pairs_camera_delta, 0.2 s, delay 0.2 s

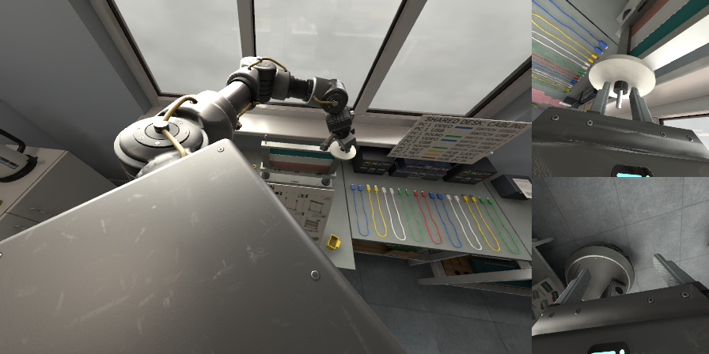R 239 853 579, 0 55 83, -17 82 -55, 110. L 335 -129 758, 46 31 83, -39 -77 50, 34. Base. Head 55 57. Camera 1607, 0 -55 -83

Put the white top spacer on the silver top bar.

R: position x=+0 y=+0 z=+0 | L: position x=-17 y=-3 z=-17 rotation rx=+0.0 ry=+0.4 rz=+0.7 | base forward=+0 left=+0 turn_left=+0.0
